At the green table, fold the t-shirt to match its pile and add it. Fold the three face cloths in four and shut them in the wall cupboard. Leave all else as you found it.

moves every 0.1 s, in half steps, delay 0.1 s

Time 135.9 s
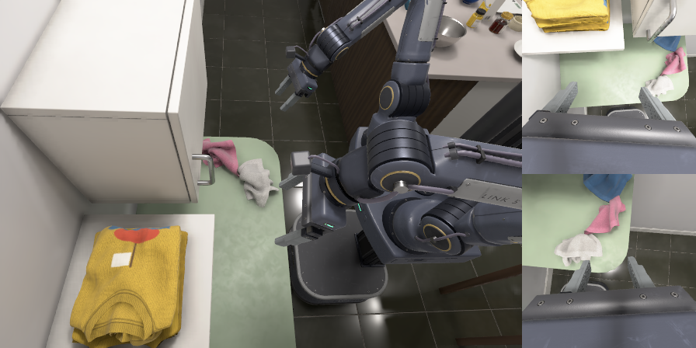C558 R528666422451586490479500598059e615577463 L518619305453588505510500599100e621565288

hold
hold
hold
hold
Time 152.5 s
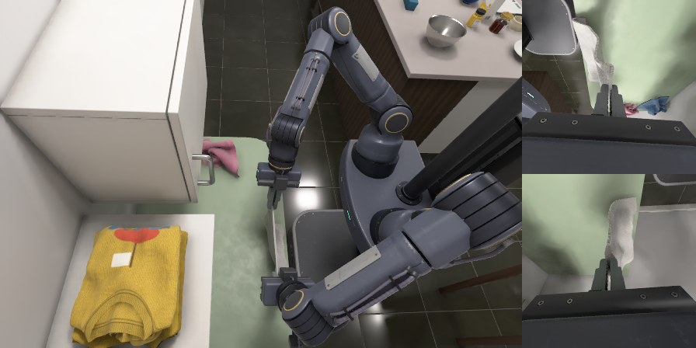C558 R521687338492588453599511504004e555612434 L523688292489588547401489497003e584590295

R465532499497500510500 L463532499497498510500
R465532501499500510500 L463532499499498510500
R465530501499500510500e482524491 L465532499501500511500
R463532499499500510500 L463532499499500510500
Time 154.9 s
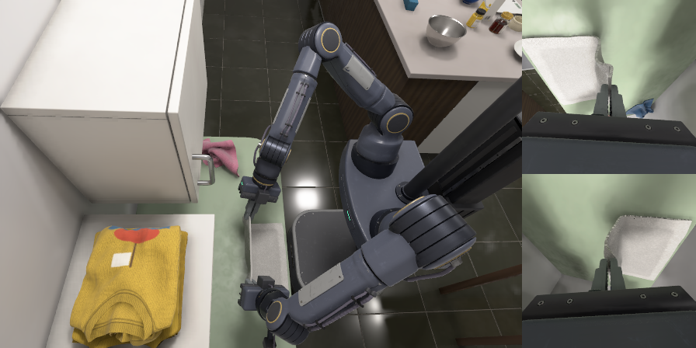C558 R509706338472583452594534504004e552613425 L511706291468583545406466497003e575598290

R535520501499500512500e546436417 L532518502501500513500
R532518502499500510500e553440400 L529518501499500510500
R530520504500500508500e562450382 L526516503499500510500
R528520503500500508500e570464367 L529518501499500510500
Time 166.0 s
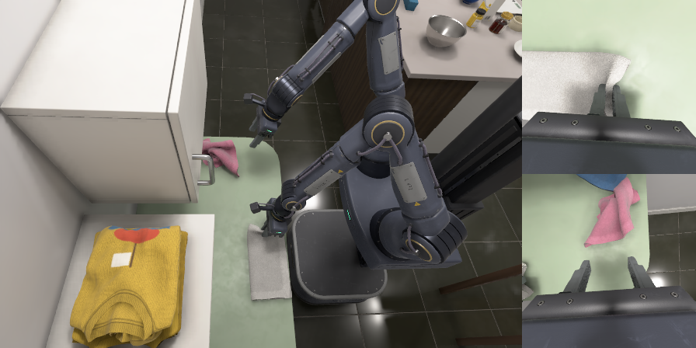C558 R509695407463593499496500600060e582593443 L522730335475596487497512599010e574605350

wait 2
L503494497504500501500
L503482495506500500500
L503470490510500501500
L503462490512500501500
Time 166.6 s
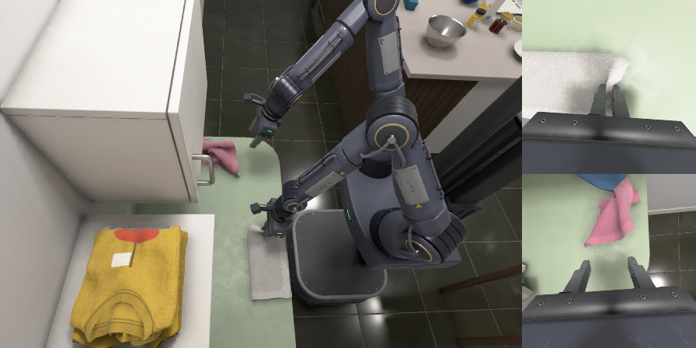C558 R509695407463593499496500600060e582593443 L522727335474596491497508600009e575601345

L504460486514500502500
L503462482515500500500
L502464478513500499500
L502466476512500501500
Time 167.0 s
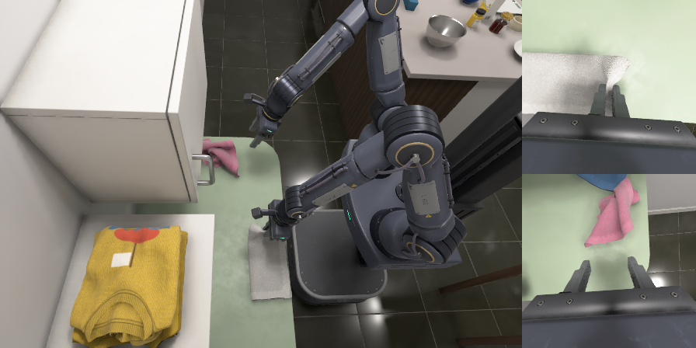C558 R509695407463593499496500600060e582593443 L523719331474597501497498600009e577594330

L503466474514500502500
L503470472513500499500
L504472470513500499500
L502476468512500501500
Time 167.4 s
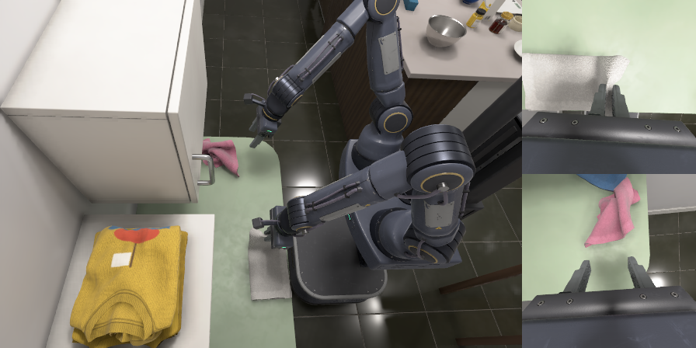C558 R509695407463593499496500600060e582593443 L523712325474596510497488599009e581590315

L503480466512500501500
L503482464512500501500
L503484464512500501500
L504486462515500500500e513502450
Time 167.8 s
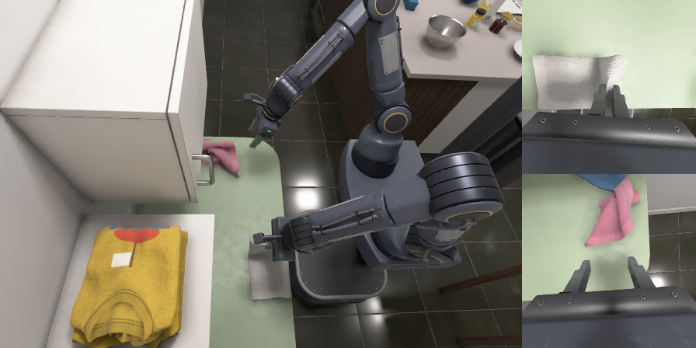C558 R509695407463593499496500600060e582593443 L523708317473594519497479598009e584589301

L502490461515500500500e510504453
L501494463512500501500e507508450
L504498462512500501500
L504502462512500501500
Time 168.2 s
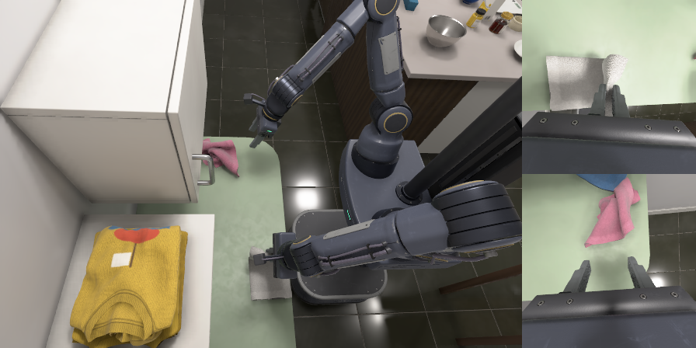C558 R509695407463593499496500600060e582593443 L523707309473592528497470595009e586590291

L504506462514500502500
L504510462514500502500
L503514464515500500500
L502520468515500500500
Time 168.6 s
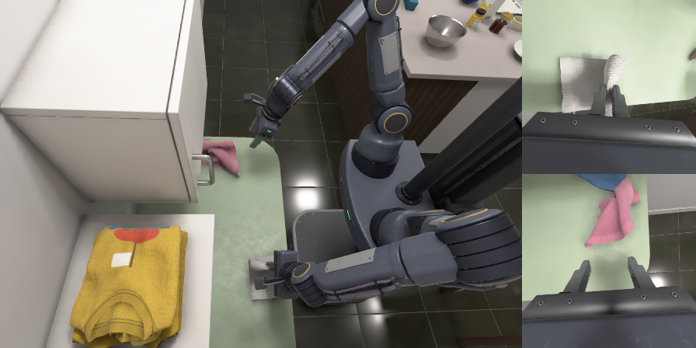C558 R509695407463593499496500600060e582593443 L524709300473589538497460592010e586594281

L503524472514500502500
L503526474514500502500
L502530476514498502500
L503532482515500500500
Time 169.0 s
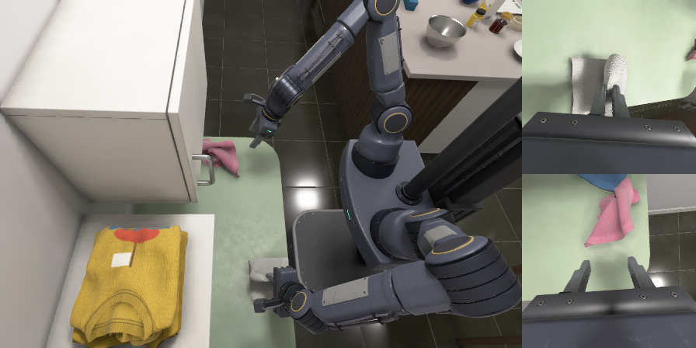C558 R509695407463593499496500600060e582593443 L524715295472584547497450587010e583601273

R502500501 L504534486515500500500
L502534492514500502500
L503526497510500501500
L502516499506500500500
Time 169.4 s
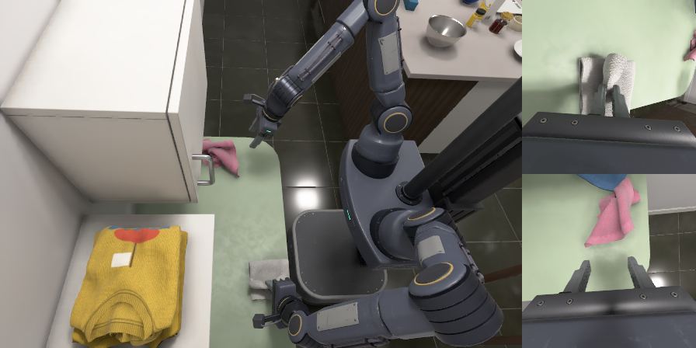C558 R509695407463593499496500600060e582593443 L524723292472579555497442581010e579608266

hold
L502500501
hold
hold
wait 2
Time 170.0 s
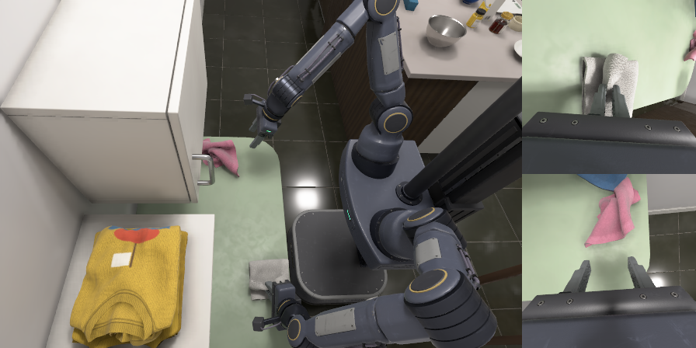C558 R509695407463593499496500600060e582593443 L524724292472578556497441581010e578609265

L501498502
hold
L501498502
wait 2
L503502497
L502504494500500500516
L502502494498500501500
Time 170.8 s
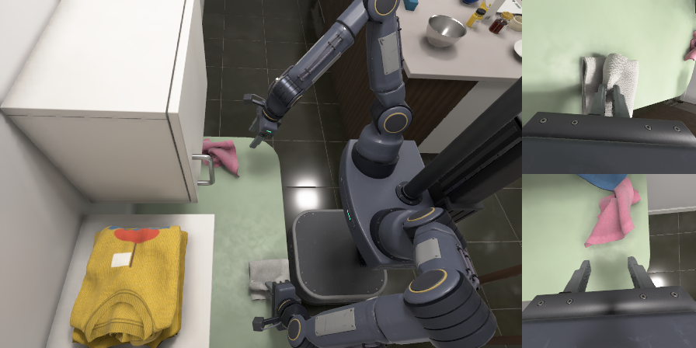C558 R509695407463593499496500600060e582593443 L524724292472578556497441581010e578610265

L503498497496500501500
L502494499494500500500
L501494496490500499500
L501494490485500500500
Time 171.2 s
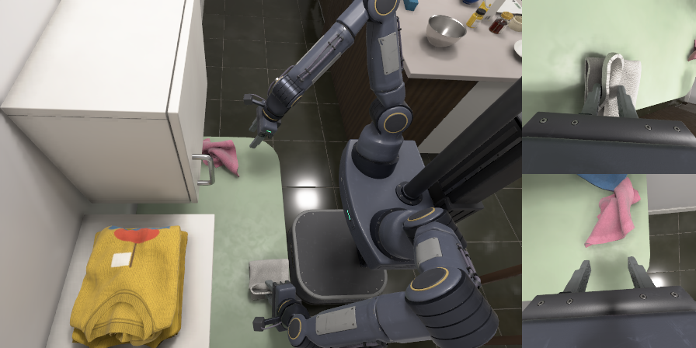C558 R509695407463593499496500600060e582593443 L524724291472581552497445584026e579608267

L503494482480500499500
L505488474476500498500
L503482474473500499497
L504478486477500500496
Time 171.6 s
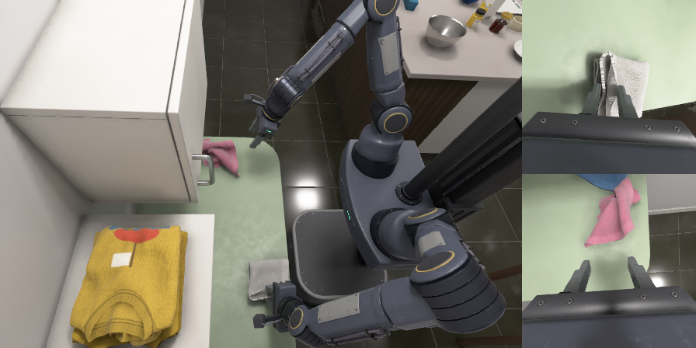C558 R509695407463593499496500600060e582593443 L524721286473589537497461592026e580602273

L507474504484500500504
L511464513482500499500
L511456520478500498500
L510466532477500500500
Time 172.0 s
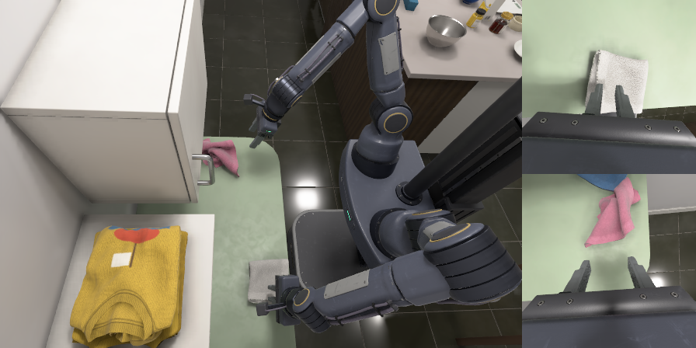C558 R509695407463593499496500600060e582593443 L526714288473593524497474597020e585594283

L512484542477500502500
L512498549479500503500
L512504551481498503500
L511506553482498504500
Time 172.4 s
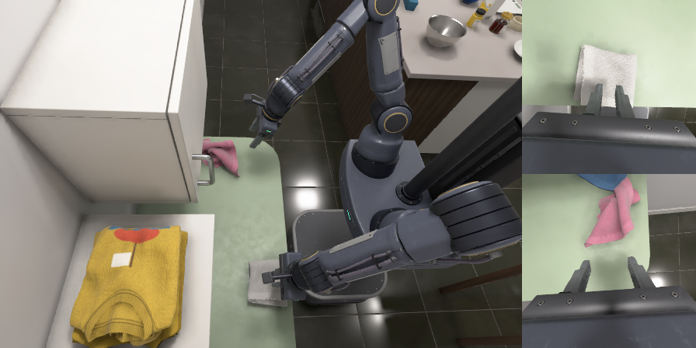C558 R509695407463593499496500600060e582593443 L528713298471595508496490599020e585589297

L513506553482500504500
L511504538487500503500
L505500522493500502500
hold
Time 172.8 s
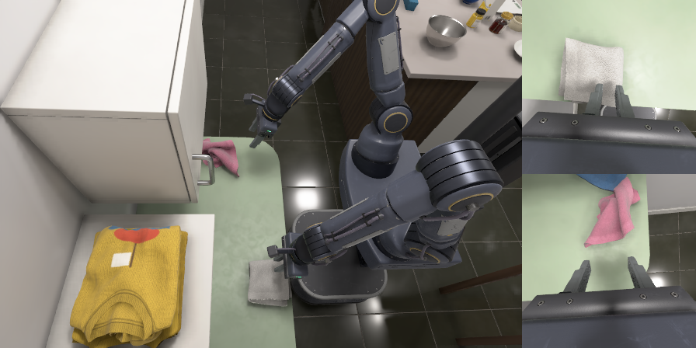C558 R509695407463593499496500600060e582593443 L530714306469595499496500600020e584588311

hold
hold
hold
R499500504 L497496520500504500503
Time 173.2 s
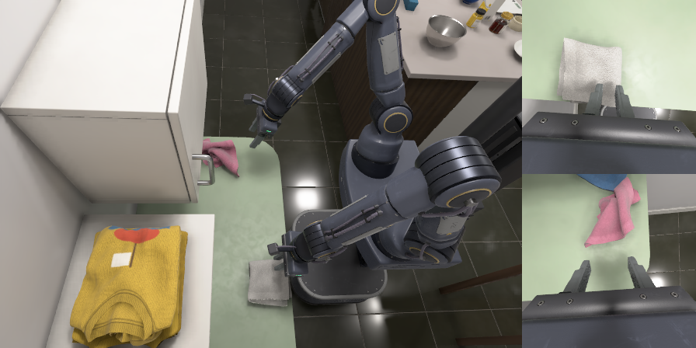C558 R509695407463593499496500600060e582593443 L530714306469595499496500600020e584588311

R498502508499498502500 L494492540499510502509
R496506514499496502500 L488488561499514504500
R496506515499494504497 L482486576501516504514
R495506517499494504500 L480486584501518504500
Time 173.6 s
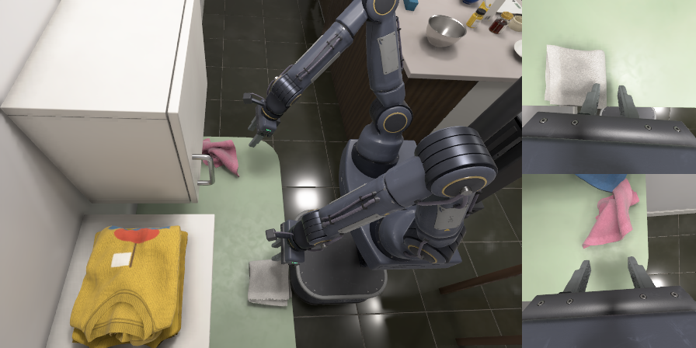C558 R508697409461592497493500600060e582593444 L527712318467594502505500600034e585588318

R495508517499494502500 L480484586500520506505
R494508517501494502500 L481484582500518506500
R494508515501494504497 L481486582501518504503
R492510516499492504500 L478492583503518505500
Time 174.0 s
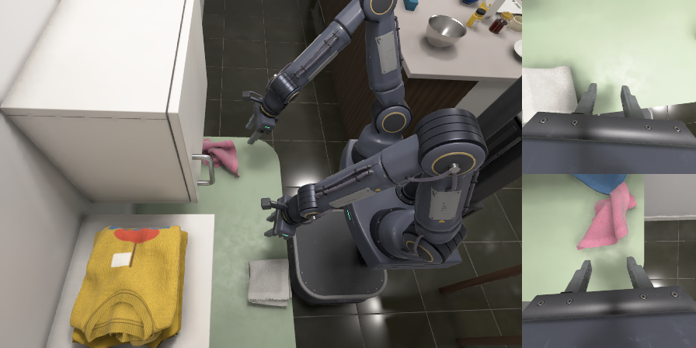C558 R506699413460591496489500599054e582594446 L522709337464593507520500598042e586589328

R487514517499492504500 L477500581502518507503
R483516516499492504500 L475506580502518507500
R483516516499492504500 L473508580502516507500
R483516516499492504500 L473508580504516507500
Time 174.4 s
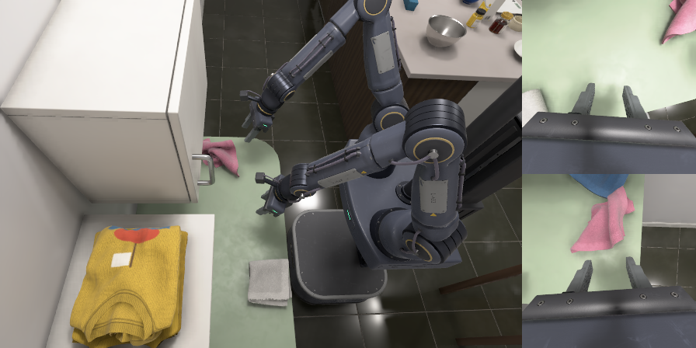C558 R502702417458590492483500598054e580597449 L516710355461591513532500595045e583592335

R485518517501492504497 L473508582504516507505
R486516515500494506500e487520519 L472508577502516507500
R486516515499494504500e488520522 L474508576502516507500
R489512512499494504500 L483506558503512505500
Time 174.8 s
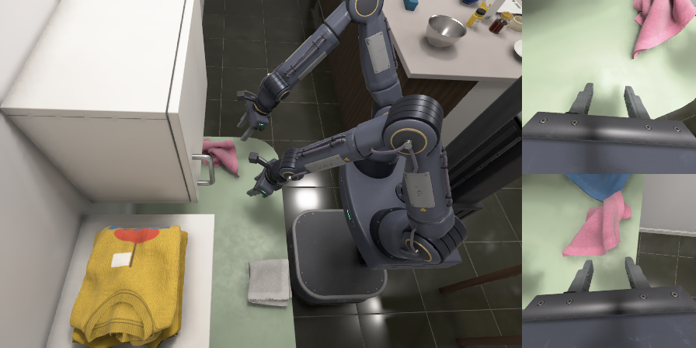C558 R499707421455589489477500597051e577601453 L510712373459589520544500590050e578598343

R492504506 L492502531501508502500
R500500500 L497500512
hold
hold
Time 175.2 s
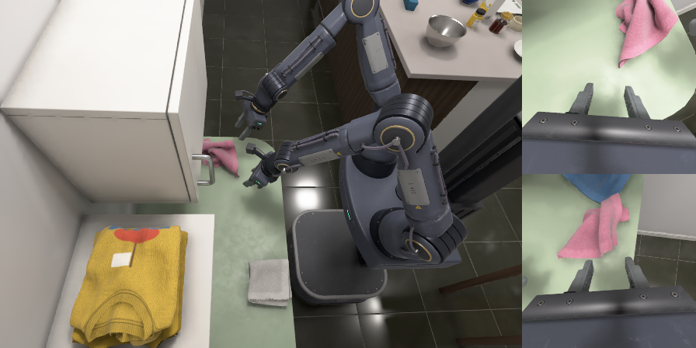C558 R498708422454588489476500597051e576602453 L508713378459589521547500588050e577599345

hold
hold
hold
L502498494
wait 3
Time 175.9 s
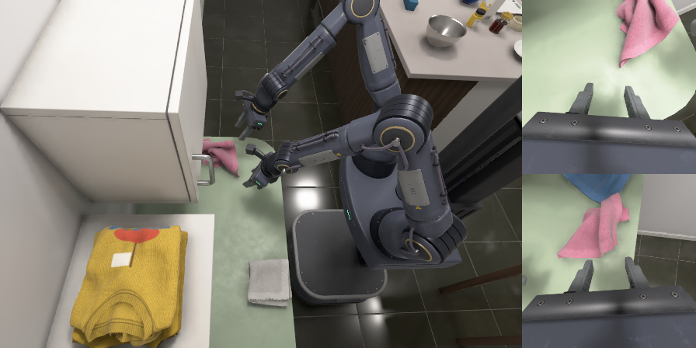C558 R498708422454588489476500597051e576602453 L508713377459589521547500588050e577599344

R500510500498500506495 L498508506505498505496
R499524504497500512486 L497516512505496512487
R499526504498500514500 L497518512505496512500
R504522499497500510500 L497514512506498510500
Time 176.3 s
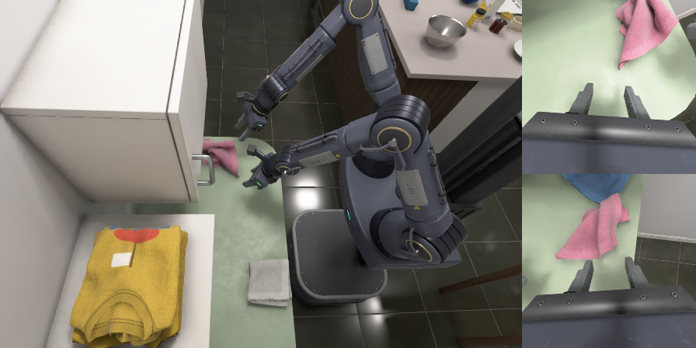C558 R497711423450585488476500597051e573601448 L508715379454586523545501589050e576601346

R511524490495498505500 L498514508506498510500
R504520499496498507500e467492413 L497514510504496509500
R498512506499500512500e469498422 L497514510504496509500
R498516508498502514491e467510444 L496514514505498512491
